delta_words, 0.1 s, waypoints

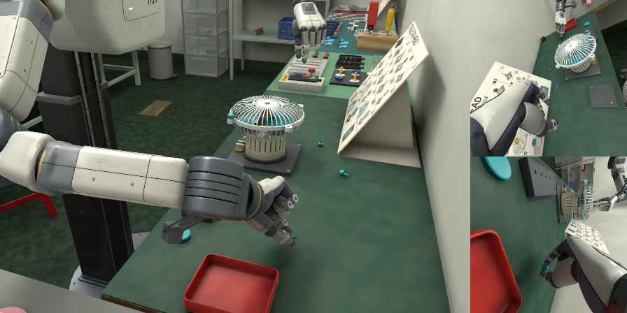R 87 423 505, 65 76 0, 0 0 100, 2, tips 15 35 124, 16 59 126, 7 44 65, -10 42 58, -22 41 53. L 185 267 1076, -1 100 0, -19 0 98, 18, tips 15 -24 124, 15 -70 125, 6 -44 74, -10 -40 66, -21 -39 60. Base. Camera 459, 0 48 88, 100 0 0

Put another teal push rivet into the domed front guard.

R right 2 up 8 away 12 cw 3 tipleft 4 close 2t501505499i501495499m500500501r500500502l500500501 L right 0 open 1t500501500i500500500m500500500r500500500l499500499 B500500500
